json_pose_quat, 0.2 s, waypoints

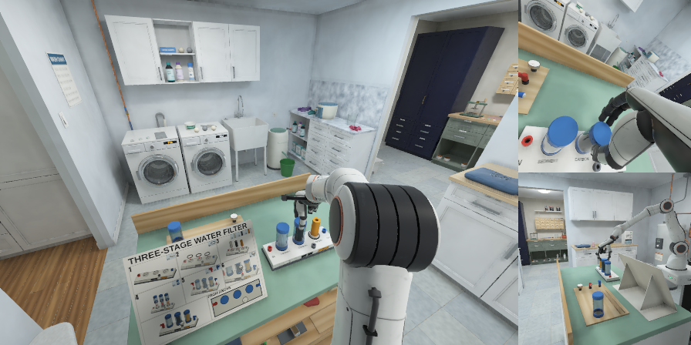R 670 -183 1023, -1 0 -100, 97 -26 -1, 53, tips 22 29 177, 34 103 178, 9 103 178, -14 57 93, -31 56 84. Base. Camera 31 138 1644, 86 -18 -48, -20 -98 0
{"arm": {"position": [0.670, -0.183, 1.023], "rotation": [0.001, -0.792, -0.610, 0.003], "gripper": 0.053, "thumb": [0.022, 0.029, 0.177], "index": [0.034, 0.103, 0.178], "middle": [0.009, 0.103, 0.178], "ring": [-0.014, 0.057, 0.093], "little": [-0.031, 0.056, 0.084]}, "base": [0.000, 0.000, 0.000]}

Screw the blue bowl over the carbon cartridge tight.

{"arm": {"position": [0.669, -0.185, 1.023], "rotation": [0.001, -0.748, -0.664, -0.003], "gripper": 0.048, "thumb": [0.021, 0.028, 0.177], "index": [0.034, 0.098, 0.178], "middle": [0.009, 0.098, 0.178], "little": [-0.030, 0.056, 0.084]}}
